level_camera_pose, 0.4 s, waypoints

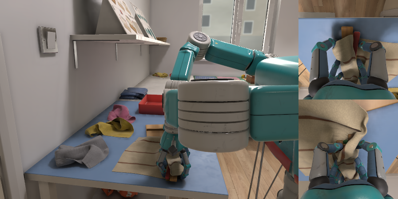R 90 351 664, 0 100 -1, 56 0 -83, 46, tips 0 -27 121, 28 0 122, 0 33 123, -38 0 124. L 75 358 559, 1 100 -1, -81 0 -58, 58, tips 0 35 123, 37 0 123, 0 -36 123, -39 0 123. Base. Camera 371, 0 24 97, 100 0 0
R523588416500600499556500417046t500500500i500500500m500500500r500500500 L519589390501600499419500442058t500500500i500500500m500500500r500500500 B500500500

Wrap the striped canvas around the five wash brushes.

R523589415500600499557500418031t500501500i494500499m500486496r519500496 L519590389501600499418500443043t500494499i490500498m500511498r512500498
